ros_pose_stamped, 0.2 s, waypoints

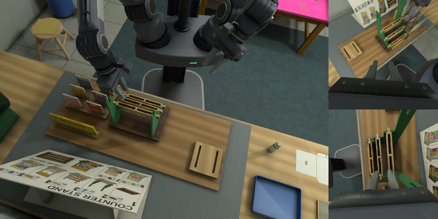R 474 -229 183, 8 29 -95, 97 -26 0, 24. L 410 71 274, 30 -47 -83, -84 -54 0, 31. Base. Camera 914 -93 874, -48 2 -88, -4 100 5
right_pose: {position: {x: 0.4740, y: -0.2288, z: 0.1830}, orientation: {x: -0.785, y: -0.601, z: -0.120, w: 0.092}}
right_gripper: {position: 0.0238}
left_pose: {position: {x: 0.4096, y: 0.0710, z: 0.2741}, orientation: {x: 0.838, y: -0.460, z: 0.257, w: 0.140}}
left_gripper: {position: 0.0312}
base: {forward: 0.0000, left: 0.0000, turn_left: 0.000}

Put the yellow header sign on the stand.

right_pose: {position: {x: 0.5016, y: -0.3619, z: 0.1428}, orientation: {x: -0.772, y: -0.589, z: -0.188, w: 0.146}}
left_pose: {position: {x: 0.4103, y: 0.0708, z: 0.2740}, orientation: {x: 0.838, y: -0.460, z: 0.257, w: 0.140}}
left_gripper: {position: 0.0322}
base: {forward: -0.0001, left: 0.0000, turn_left: 0.001}
